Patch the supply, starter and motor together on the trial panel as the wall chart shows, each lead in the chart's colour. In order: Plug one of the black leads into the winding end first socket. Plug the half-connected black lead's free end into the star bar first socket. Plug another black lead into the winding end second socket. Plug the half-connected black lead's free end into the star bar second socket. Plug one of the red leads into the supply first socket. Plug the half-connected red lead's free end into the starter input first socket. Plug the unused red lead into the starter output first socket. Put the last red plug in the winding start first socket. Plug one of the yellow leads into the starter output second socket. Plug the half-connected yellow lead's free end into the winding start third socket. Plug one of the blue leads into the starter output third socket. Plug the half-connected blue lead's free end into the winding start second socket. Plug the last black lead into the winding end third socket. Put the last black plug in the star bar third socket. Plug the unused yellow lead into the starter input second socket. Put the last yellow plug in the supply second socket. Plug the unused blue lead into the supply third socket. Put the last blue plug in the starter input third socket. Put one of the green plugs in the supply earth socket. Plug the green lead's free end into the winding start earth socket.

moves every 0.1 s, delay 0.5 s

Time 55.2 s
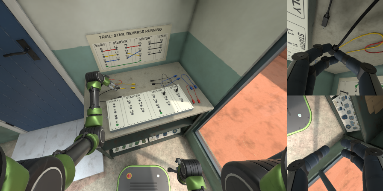C553 R557714272507590543516457589022t500480646i512519647m488519646e560633180 L447667401552583518445516582000t500507643i512486647m488501642e439643295 E500553

L507411497509505514500t500478487i500530483m500511493
L507412497509505515500t500481490i500528485m500508495
L506419496508505515500t500487494i500524488m500504498
L505428496507504515500t500493498i500520491m500500501
L504442496505504514500
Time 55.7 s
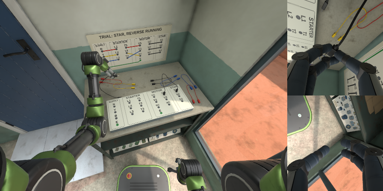C553 R557714272507590543516457589022t500480646i512519647m488519646e560633180 L448634401537590522452499588000t500507643i512486647m488503642e442636305 E500553

L503456497504503512500
L501472498
hold
hold
hold
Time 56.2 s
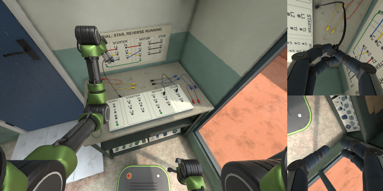C553 R557714271507590543516457589022t500480646i512519647m488519646e560633180 L450602400521593530459480589000t500507644i512487647m488502642e446623317 E500553

hold
hold
hold
hold
hold
